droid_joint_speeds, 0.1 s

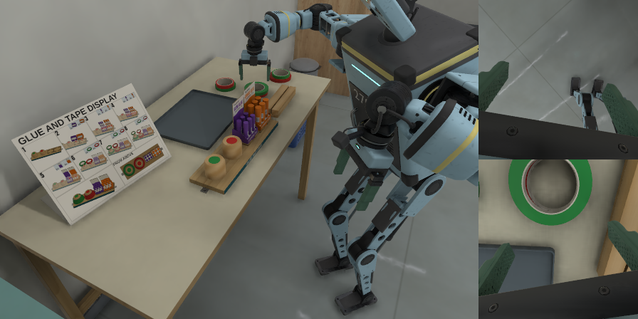R joints 117 103 -101 111 86 -88 -56, 304 -571 106, -2 -1 -100, -90 44 1, 110. L joints 125 73 -78 125 99 -102 -134, 395 341 286, 20 1 -98, -12 -99 -3, 110. Torso joints 457. Base. Camera 779 807 833, -21 -74 -64, -96 29 -3

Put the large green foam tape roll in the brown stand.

[-0.11, 0.05, -0.12, -0.10, -0.04, 0.24, -0.21, 0.00, 0.00, 0.00, 0.00, 0.01, 0.00, 0.00, 0.01, 0.00, 0.000, 0.000, 0.000, 0.00]
